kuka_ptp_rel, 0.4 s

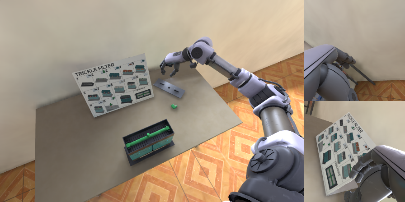R joints 10 66 99 85 -61 -18, 516 -492 1030, 9 13 -99, 90 42 14, 26, tips 15 26 124, 22 68 125, 5 67 125, -11 41 66, -27 37 59. L joints 9 26 129 0 -86 23, 502 409 1070, 29 21 -93, -91 -25 -34, 96, tips 15 12 123, 26 -105 124, 5 -106 125, -16 -106 122, -40 -102 103. Torso joints 477. Base. Head -46 57. Camera 209 -50 1577, 38 -39 -84, -72 -70 0

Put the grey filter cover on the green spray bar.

R: PTP_REL {A1 -1.89, A2 0.08, A3 0.22, A4 -2.23, A5 1.94, A6 3.06}
R: GRIP(24.3)
R: SET_thumb({thumb_x -0.1, thumb_y 1.8, thumb_z 0.0})
R: SET_index({index_x -0.2, index_y -0.9, index_z 0.0})
L: PTP_REL {A1 0.00, A2 0.10, A3 -0.01, A4 0.06, A5 0.02, A6 0.05}
